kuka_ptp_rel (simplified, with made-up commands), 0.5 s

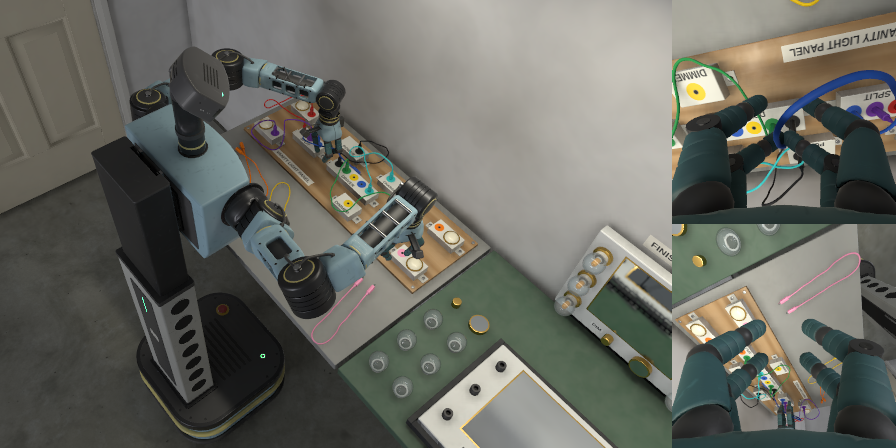R joints 44 123 -32 116 -56 90 30, 310 -440 303, 5 13 -99, -92 40 0, 31, tips 19 -24 131, 19 24 131, -19 24 131, -19 -24 131. L joints 85 15 -87 79 85 -90 -39, 504 17 134, 0 0 -100, 22 98 0, 30, tips 19 23 131, 19 -23 131, -19 -6 127, -19 6 128. Torso joints 686. Base. Camera -440 -940 1500, 45 42 -79, 74 -66 7

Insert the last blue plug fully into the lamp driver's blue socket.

R: PTP_REL {A1 0.02, A2 0.03, A3 0.18, A4 -0.08, A5 0.10, A6 0.19, A7 0.01}
R: GRIP(31.4)
L: PTP_REL {A1 7.83, A2 -1.23, A3 4.14, A4 -1.64, A5 5.97, A6 -7.46, A7 -1.95}
L: GRIP(29.8)
SET_torso({t1 -1.2})
